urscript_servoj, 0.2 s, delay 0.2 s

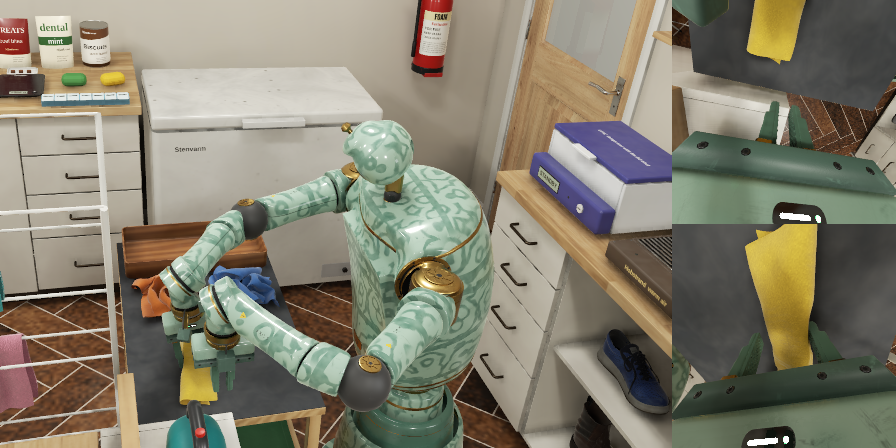R joints 98 -11 -83 48 128 -120 9, 550 77 34, -14 -1 -99, 99 1 -14, 62. L joints 106 50 -83 101 136 -117 1, 524 242 101, -2 -9 -100, -100 0 2, 15. Torso joints 218. Base. Camera 712 1371 1132, -28 -82 -50, -96 28 8
servoj([1.7168, -0.1943, -1.4409, 0.8380, 2.2387, -2.0971, 0.1658]) # right
rq_move(111) # right
servoj([1.8417, 0.8800, -1.4429, 1.7673, 2.3691, -2.0350, 0.0125]) # left
rq_move(220) # left
set_torso([0.218])
set_base([0.000, 0.000, 0.0000])

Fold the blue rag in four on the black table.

servoj([1.7697, -0.1404, -1.4421, 0.9787, 2.2382, -2.0933, 0.2494]) # right
set_base([0.000, 0.000, 0.0001])
